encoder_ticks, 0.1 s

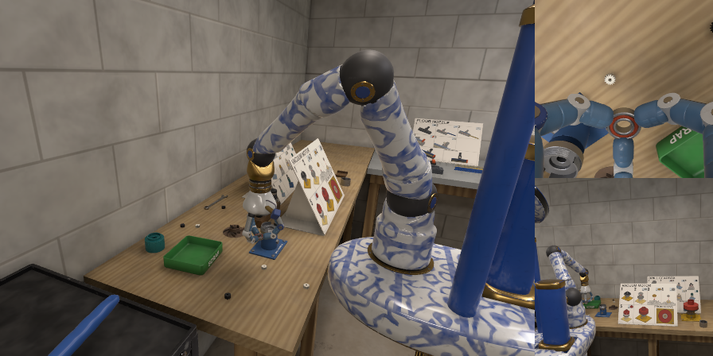R joints 118 -35 117 122 42 49 -47, 428 70 965, -1 0 -100, 94 34 0, 22, tips 0 -19 130, 16 9 130, -17 9 130. Torso joints 580. Base. Camera 119 788 1416, 35 -88 -32, -92 -38 3
3389,1655,3378,3439,2527,2610,1513,22,0,-19,130,16,9,130,-17,9,130,580,0,0,2048

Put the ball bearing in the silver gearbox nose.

3467,1677,3373,3433,2494,2618,1399,7,0,-8,124,0,0,119,0,0,118,580,0,0,2048
